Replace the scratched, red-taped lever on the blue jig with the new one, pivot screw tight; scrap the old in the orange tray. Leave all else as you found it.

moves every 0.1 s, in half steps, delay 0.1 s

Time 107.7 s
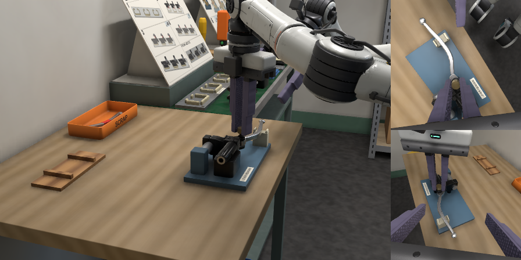C519 R533578531442566452436500577128e608574615 L521591502500600500564500423017e550540435

L500502500500610500500
L498502499500608500500
L498502499500608500500
L498502499500610500500
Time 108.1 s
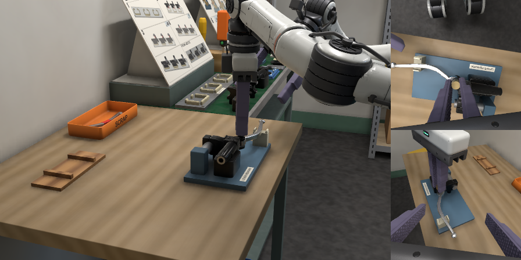C519 R533578531442566452436500577128e608574615 L521591502500600500486500401017e550541435

L498502499500602500500
L498502499500562500500
L498502499500522500500
hold
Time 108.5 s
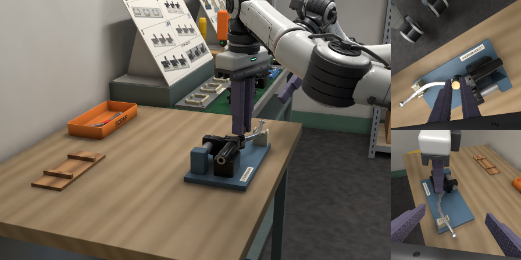C519 R533578531442566452436500577128e608574615 L521591502500600500433500426017e550542435

hold
L498502499500498500510
L498502499500498500509
hold
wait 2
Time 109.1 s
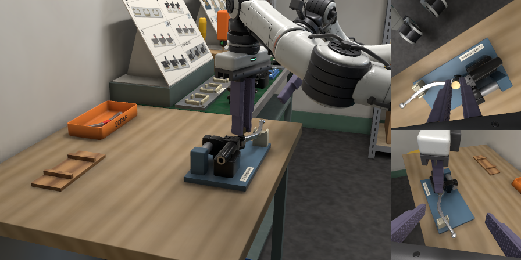C519 R533578531442566452436500577128e608574615 L521591502500600500433500426026e550542435

hold
L502500501500492500500
L502500501500454500500
L500500500500412500500
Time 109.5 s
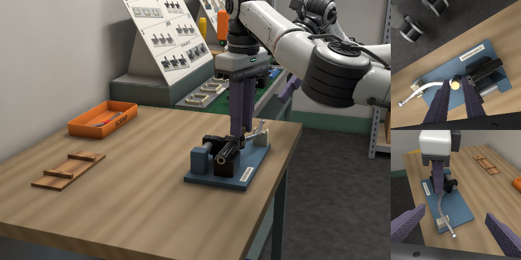C519 R533578531442566452436500577128e608574615 L521591502500600500438500421026e549542435

L500498500500394500500
L500498500500392500500
L500500500500392500500
L500500500500390500500
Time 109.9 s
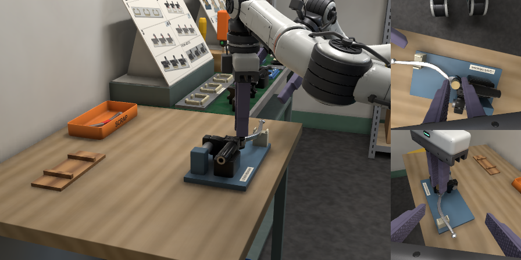C519 R533578531442566452436500577128e608574615 L521591502500600500513500401026e550541435

L500500500500390500500
L500500500500392500500
L500500500500392500500
L500500500500390500500
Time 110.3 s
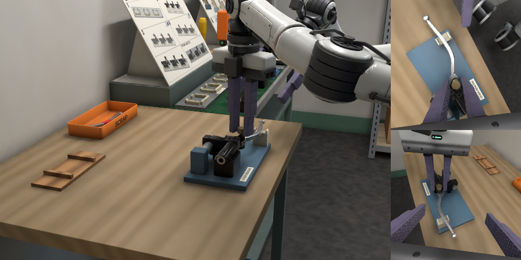C519 R533578531442566452436500577128e608574615 L521591502500600500582500443026e550540435

L500500500500390500500
L500500500500392500500
L500498500500392500500
L500498500500390500500
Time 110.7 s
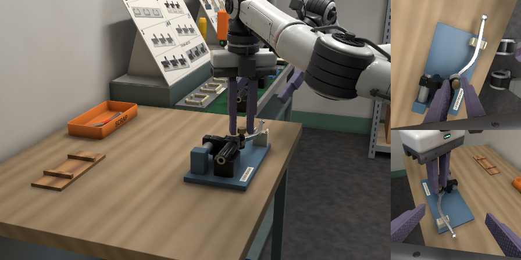C519 R533578531442566452436500577128e608574615 L521591502501600500597500523026e550539435

L500500500500390500500
L500500500500392500500
L500500500499392502500
L500500500499390502500
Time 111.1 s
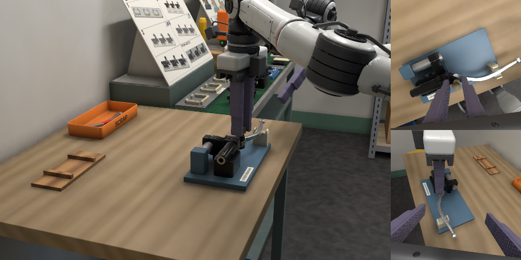C519 R533578531442566452436500577128e608574615 L521591502501600500548500588026e551538435

L500500500500390500500
L500500500500392500500e506484499
L500500500500392500500
L500498500500390500500
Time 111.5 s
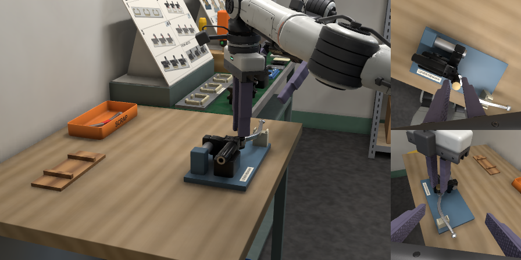C519 R533578531442566452436500577128e608574615 L521591502500600500467500595026e551535434

L500498500500390500500
L500500500500398500500
L500500500500438500500
L500500500500480500500
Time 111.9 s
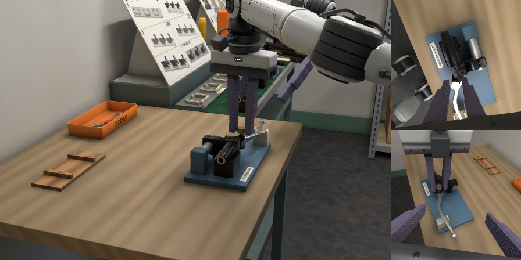C519 R533578531442566452436500577128e608574615 L521591502500600500411500545026e552532434

hold
L500500500500500500483
hold
hold
hold
